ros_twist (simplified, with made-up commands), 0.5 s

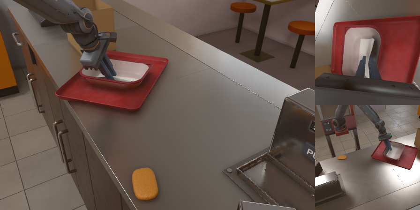R 640 400 44, 41 23 -88, -64 -62 -46, 14. Camera 332 -501 550, 40 72 -56, 88 -48 1

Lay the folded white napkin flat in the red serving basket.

twist: {linear: {x: -0.037, y: -0.020, z: 0.080}, angular: {x: 0.00, y: 0.00, z: 0.00}}
gripper: {position: 0.014}
